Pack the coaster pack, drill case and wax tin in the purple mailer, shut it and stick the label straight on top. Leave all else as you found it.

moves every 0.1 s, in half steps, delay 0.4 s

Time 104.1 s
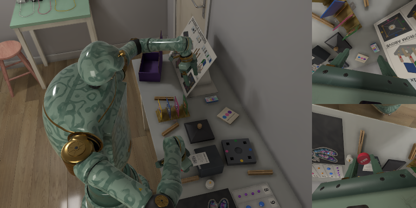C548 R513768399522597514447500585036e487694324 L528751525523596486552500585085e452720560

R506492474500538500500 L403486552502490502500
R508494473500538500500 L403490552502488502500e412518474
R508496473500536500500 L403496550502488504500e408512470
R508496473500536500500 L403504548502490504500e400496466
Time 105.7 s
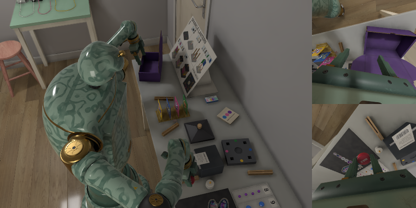C548 R519763381525597492530500595036e484686320 L464759581525597494520501598085e401736540

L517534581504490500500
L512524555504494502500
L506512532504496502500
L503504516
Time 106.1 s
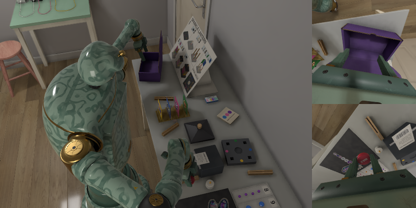C548 R519763381525597492530500595036e484686320 L467767599526596495513502599085e414740544

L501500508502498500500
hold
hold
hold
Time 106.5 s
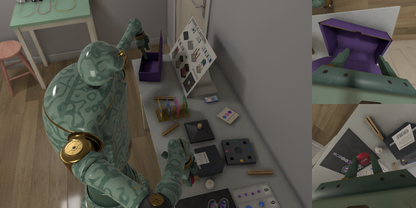C548 R519764381524597492530500595036e484686320 L469772610526597497509500600085e425739548

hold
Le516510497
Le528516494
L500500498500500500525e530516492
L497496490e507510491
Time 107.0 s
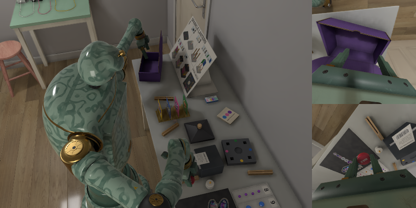C548 R519764381525597492530500595036e484686320 L469772610526597498508500600085e426739549

L494490476500502500500e473502492
L491480452500506500500e437498488
L487468425500510500500e424502477
L484464405498510498500e420500471
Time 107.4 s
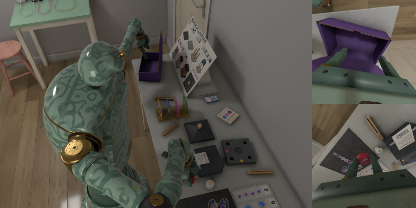C548 R519764381525597492530500595036e485686320 L470772610526596498509500600109e431742547

R500498500 L484460401498510498500e418490471
L485460399498512498500e420480475
L487460399496514498500e426474477
L497460398496512498500e439470482
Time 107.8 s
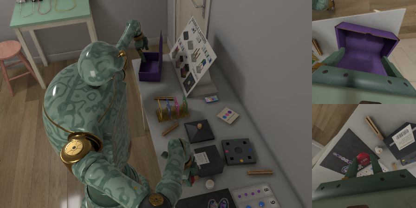C548 R519764381524597492530500595036e485686320 L467767598526597498513499599110e420743544

L513460399496512498500e455468493
L534464404496514498500e479470509
L555468414496514498500e504472528
L573472425498514498500e529474544
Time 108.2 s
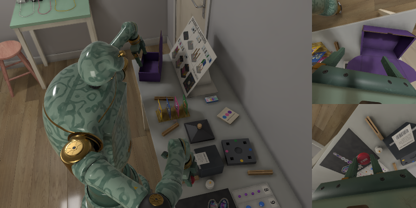C548 R519763381525597492530500595036e485686320 L464758576527596495521499598110e403740538

L584476436498512498500e554476555
L590482442496512498500e570478558
L595486446498512498500e582480555
L597492448498512498500e589482548
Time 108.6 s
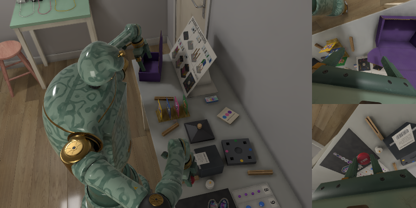C548 R519763381525597492530500595036e485686321 L473750556527596492530500595110e398734539

L597496448498512498500e591482542
L597502448498510496500e592480534
L595508446498510496500e592478526
L595512446498512496500e592468522
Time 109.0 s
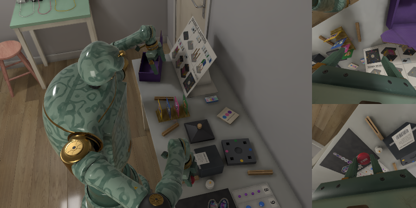C548 R519763381525597492530500595036e485686321 L493747544527596489538500592110e412729551

L597514448498512496500e591460518
L585516454500510496500
L570516463500508496500
L558516468498506498500e557452506
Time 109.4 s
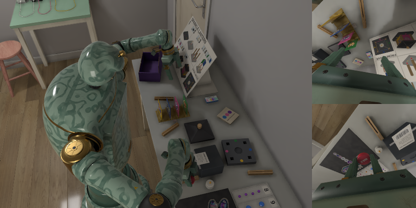C548 R519763381525597492530500595036e485686320 L514749532526595485546501589110e432724559

L556516472498506498500e558482494
L559522476500506496500e555538476
L560526472498506496500e556570462
L564534468498508498500e559574454
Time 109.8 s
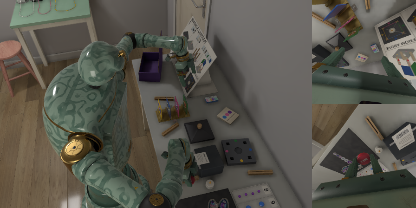C548 R519764381524597492530500595036e485686321 L531753523526595483552501585110e450713563

L572546465500510498500e564572442
L578558463500510496500
L578564463500510496500
R498500500 L576568463500510498500
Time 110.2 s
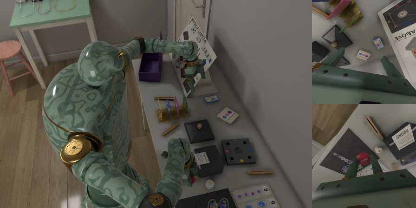C548 R519763381525597492530500595036e485686321 L543758517526595481556501583110e462717558

L576568465500510498500
L576568465500510496500
L574566465500508496500
L564558470502508498500
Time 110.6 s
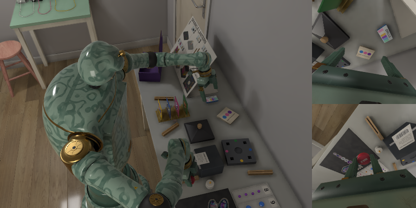C548 R519763381524597492530500595036e485686321 L559771509525594478563501578110e476731544

L545540479502506498500
L525522488
L512510497
L504504500500500498500
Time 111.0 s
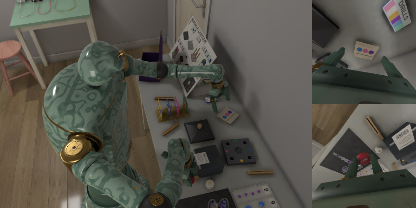C548 R519764381525597492530500595036e485686321 L575786501524594476569501573110e489737527

hold
hold
hold
hold
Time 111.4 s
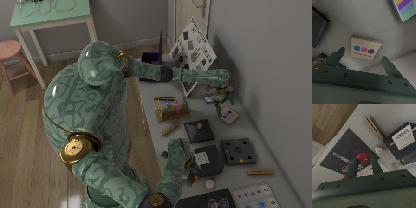C548 R519764381525597492530500595036e485686321 L581790499524594476570500571110e495736519

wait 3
L502506498
L506516494
L509528491
L509534489
L507530489500502500500
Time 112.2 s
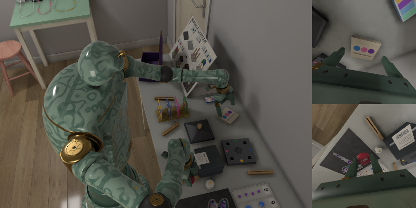C548 R519764381524597492530500595036e485686321 L581791499524594476570500571110e495737519

L506522494
L504512496
L502506498
L500502500
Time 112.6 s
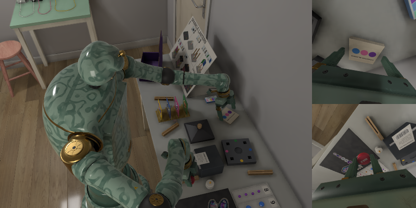C548 R519764381524597492530500595036e485686321 L583797497524594476570500571110e497737515

hold
hold
L498502500500500500475
hold
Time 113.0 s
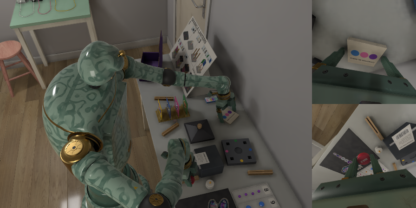C548 R519763381525597492530500595036e485686321 L583800496524594476571500571109e499736513

hold
hold
hold
hold
L498498500500500500496
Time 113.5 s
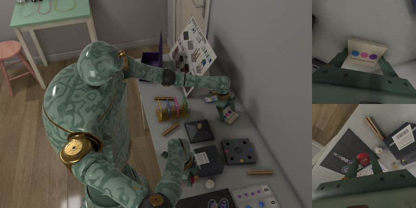C548 R519764381525597492530500595036e485686321 L583800496524594476571500571088e499736513

L496486504
L493470509
L485444515
L479428519
L481440517
L489460511
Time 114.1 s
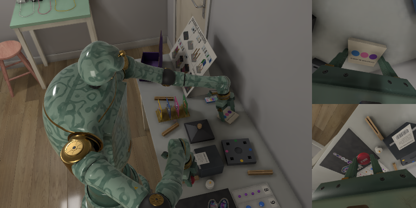C548 R519764381524597492530500595036e485686321 L583798497524594476571500571087e497737515

L494478506
hold
L498496500
hold
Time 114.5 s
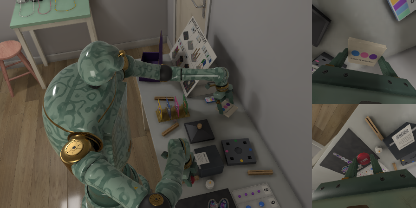C548 R519763381525597492530500595036e485686320 L579785500525594476571500571087e494736523

hold
hold
L486490505500498500500
L473478512500496500500
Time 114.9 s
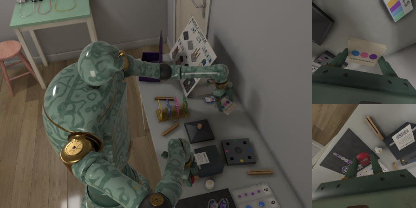C548 R519764381524597492530500595036e485686320 L579784500524594476571500571087e494735523

L451460523500494500500
L434446530500492500500
L424438533500492500500
L420438533498490502500
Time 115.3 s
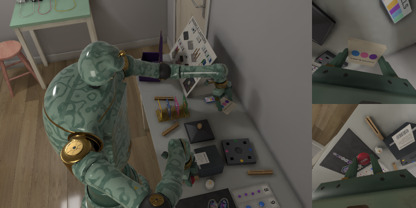C548 R519764381524597492530500595036e485686321 L576781502525594476569500572087e491736526

L420436535498490502500e438464570
L420438535500490502500
L418442537500490502500
L416446540498490502500
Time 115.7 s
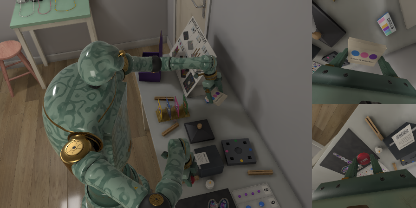C548 R519764381524597492530500595036e485686320 L561769509527594478564499577087e478732542

L420456537498492502500e423432553
L428466533500492502500e430462533
L428470535500492502500e429502515
L419472543500492500500
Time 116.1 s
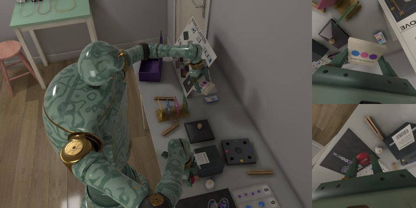C548 R519764381524597492530500595036e485686320 L546758516529594480558499581087e467724554

L409474552500490500500
L405478556502488502500
L407482556502488502500
L407484554502488502500
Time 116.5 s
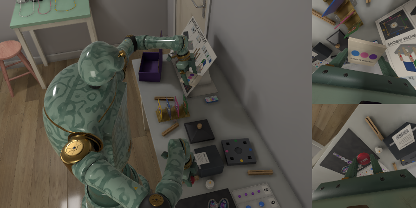C548 R519764381524597492530500595036e485686320 L527749525530594481553500585087e446719561

L405488554500488502500
L405494554500488502500e414518466
L405500552500490502500e417520457
L403506552500490502500e419518451
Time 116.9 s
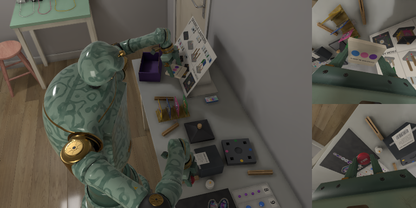C548 R519764381524597492530500595036e485686320 L510745535532594484546500589087e431726558

L403512550500488502500e424516447
L405516552500488502500e430520442
L412522558500488502500
L422530569500486502500
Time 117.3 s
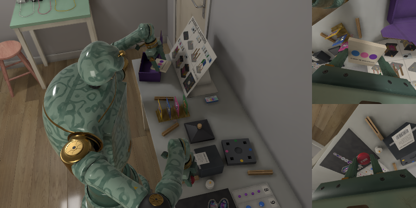C548 R519764381524597492530500595036e485686320 L487745548532594487538500592087e408731548

L439534580500486500500
L462540591502486500500e507518489
L484544597502486500500e525512510
L503544600500488500500e548518523
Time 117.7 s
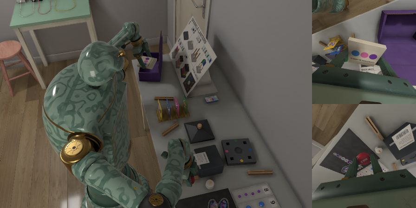C548 R519763381525597492530500595036e485686320 L470748559533594489531500595087e398734539

L513544599500488500500e568524528
L518544599502486500500e578524527
L518544597502488500500e582518527
L518542593502488502500e584510529
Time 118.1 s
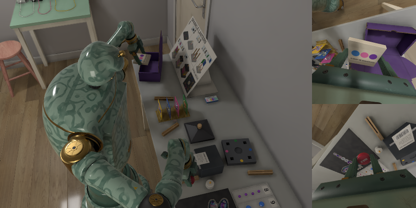C548 R519763381525597492530500595036e485686320 L464758581534594492521501598087e402739538

L515538579502490502500
L512526553502492500500
L506514532
L501508514
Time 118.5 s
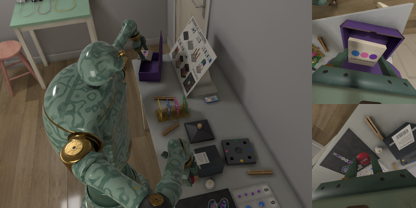C548 R519764381525597492530500595036e485686320 L468768602534594495513501599087e419742545

L500504504
hold
hold
hold
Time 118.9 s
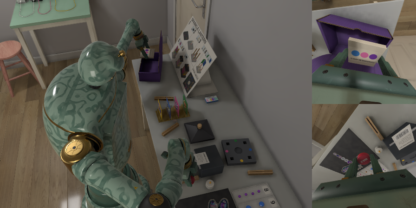C548 R519763381525597492530500595036e485686320 L470771610534594497510500600087e426741547

hold
L508508499
L520520497
L532542494
L536564492
L524578496
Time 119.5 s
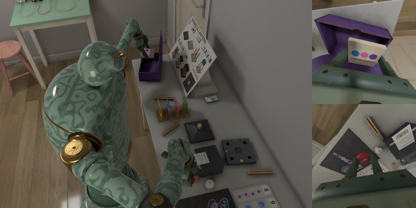C548 R519763381525597492530500595036e485686320 L470772610534594497509500600087e427741547

L510582499
L502568500
L500548500
L500534498
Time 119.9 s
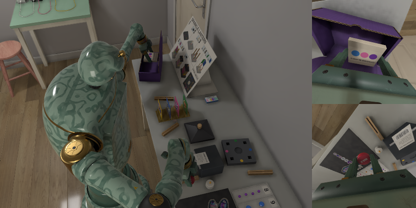C548 R519764381524597492530500595036e485686320 L476781609534594496510500600087e431744545

L500524498
L498512500
L498502500500498500510
L498502500500498500509
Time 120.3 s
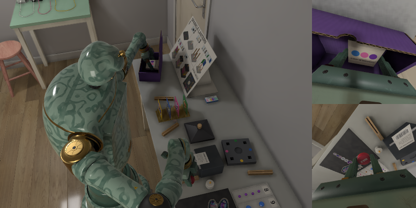C548 R519763381525597492530500595036e485686320 L478796609534594497510500600087e433747543

L498502500500500500500
hold
hold
hold
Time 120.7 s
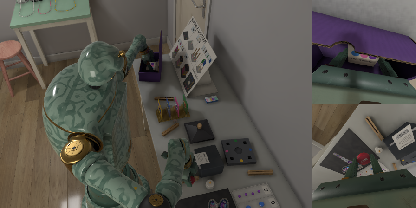C548 R519764381525597492530500595036e485686320 L478799609534594497509500600097e434747543

L498486500e502502496
L494466500e498500498
L492434501
L490418501e491488509
L492442501e520500501
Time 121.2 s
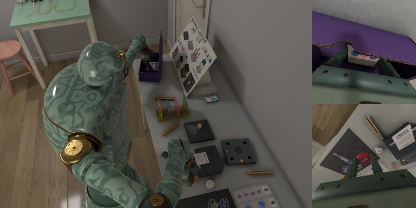C548 R519764381524597492530500595036e485686320 L478799609534594496509501600096e434748543

Le555514490
L500500500500500500500e573516485
Le577508487
L498502498e577500489
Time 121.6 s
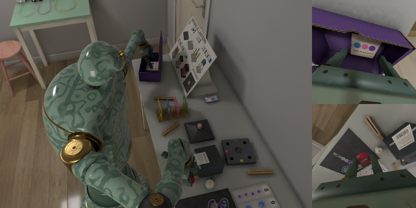C548 R519763381525597492530500595036e485686321 L476785609534594497509500600096e434747543

Le576492493
Le570486495
Le564480498
L500502498e558476500
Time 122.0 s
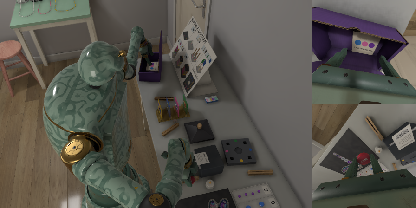C548 R519763381525597492530500595036e485686321 L476784609535594497509500600096e446749541

Le552474501
Le548472503
Le544470505
L500500498498500502500e540468505
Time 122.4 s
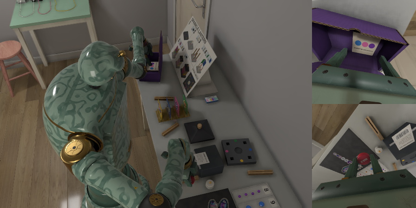C548 R519764381524597492530500595036e485686321 L476784609535594497509500600096e461746540

Le537466508
Le532464506
L500500500e531462508
Le529460508
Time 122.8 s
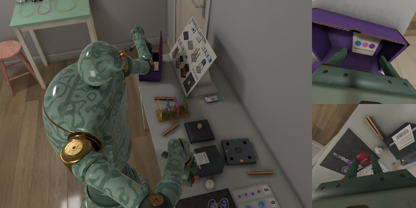C548 R519764381524597492530500595036e485686320 L476784609535594497509500600096e474738541

L500500498e525460508
L498496498500500500503e523458509
L493468490e528454504
L487432479500498502500
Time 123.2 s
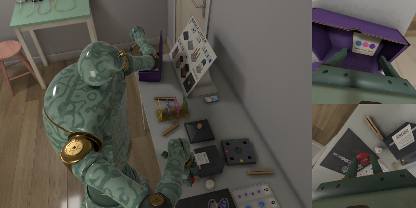C548 R519764381524597492530500595036e485686320 L476784609534594497509500600096e481730542

L481426451
L477442421498498502500
L474452408496496502500
L474456406
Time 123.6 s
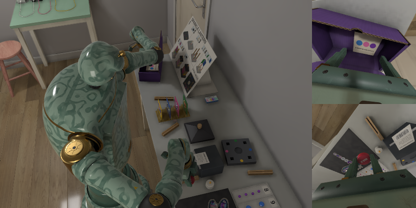C548 R519764382524597492530500595036e485686320 L476781608535594497509500600099e485723544

L476458403498496502500
L480458403498496502500
L492456404496492502500
L508456405496488502500
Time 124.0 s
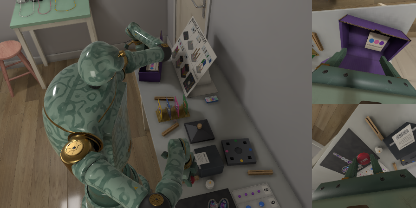C548 R519764381524597492530500595036e485686321 L470766591533594498506500600099e498714535

L532458414496482502500
L555462424498476502500
L574470439498470502500
L587476450498468500500
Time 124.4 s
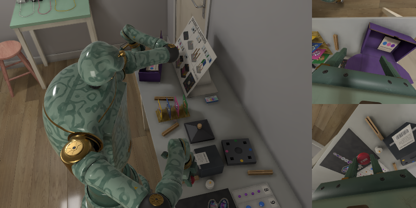C548 R519764381524597492530500595036e485686321 L467757570532595499500501600099e507708524

L593480456498468500500
L593482458498466502500
L591488458498466502500
L587494456498466500500e482508381
